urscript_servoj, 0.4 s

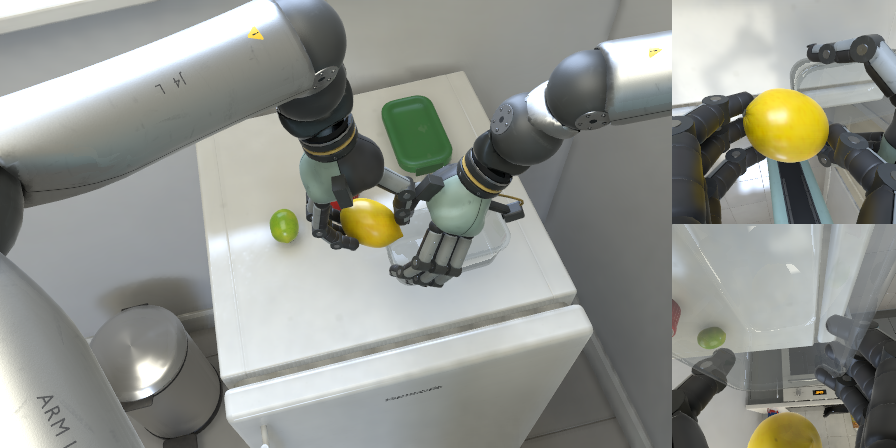R joints 109 28 -121 105 -31 15 -4, 529 26 999, 3 55 -83, -100 6 0, 75, tips 0 -51 144, 23 42 147, 0 42 146, -23 33 146. L joints 121 23 -119 97 -61 33 -112, 536 78 1070, -8 -17 -98, -14 -97 18, 61, tips 0 44 145, 23 -32 146, 0 -35 147, -23 -20 144. Torso joints 765. Camera 129 144 1673, 57 -4 -82, -21 -97 -10
servoj([1.9020, 0.4875, -2.1064, 1.8348, -0.5385, 0.2651, -0.0631]) # right
rq_move(104) # right
set_thumb([0.000, -0.051, 0.144]) # right
set_index([0.023, 0.042, 0.147]) # right
set_middle([0.000, 0.042, 0.146]) # right
set_ring([-0.023, 0.033, 0.146]) # right
servoj([2.1159, 0.4055, -2.0756, 1.6940, -1.0710, 0.5799, -1.9635]) # left
rq_move(131) # left
set_thumb([0.000, 0.044, 0.145]) # left
set_index([0.023, -0.032, 0.146]) # left
set_middle([0.000, -0.035, 0.147]) # left
set_ring([-0.023, -0.020, 0.144]) # left
set_torso([0.765])

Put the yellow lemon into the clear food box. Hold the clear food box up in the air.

servoj([1.8366, 0.4569, -2.1211, 1.7822, -0.5135, 0.2397, -0.1000]) # right
rq_move(134) # right
set_thumb([0.000, -0.034, 0.144]) # right
set_index([0.023, 0.026, 0.145]) # right
set_middle([0.000, 0.025, 0.145]) # right
set_ring([-0.023, 0.028, 0.145]) # right
servoj([2.1155, 0.4059, -2.0759, 1.6923, -1.0708, 0.5808, -1.9638]) # left
rq_move(161) # left
set_thumb([0.000, 0.028, 0.143]) # left
set_index([0.023, -0.021, 0.144]) # left
set_middle([0.000, -0.022, 0.145]) # left
set_ring([-0.023, -0.020, 0.145]) # left
